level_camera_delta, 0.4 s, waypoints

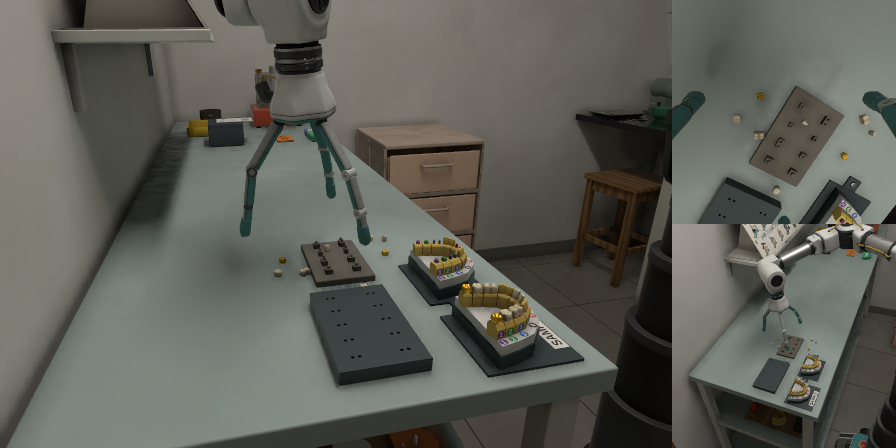R -35 234 641, 5 100 8, 96 -7 26, 175, tips 0 -97 200, 84 48 200, -84 49 199. Base. Camera 311, 0 36 93, 100 1 0

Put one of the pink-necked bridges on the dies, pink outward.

R486505463493601504500t500500500i500500500m501500500 B500500500
